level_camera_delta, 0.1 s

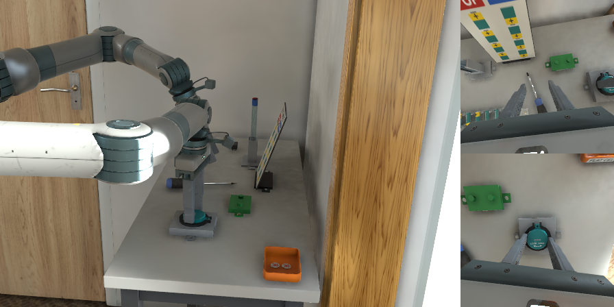R -77 581 1143, 0 100 1, -26 1 -96, 55. L -38 513 1380, 42 91 -3, -8 0 -100, 60. Base. Camera 623, 1 35 94, 100 -3 0

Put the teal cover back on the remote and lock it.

R500500499500499500490 L500500500500500500500 B500500500
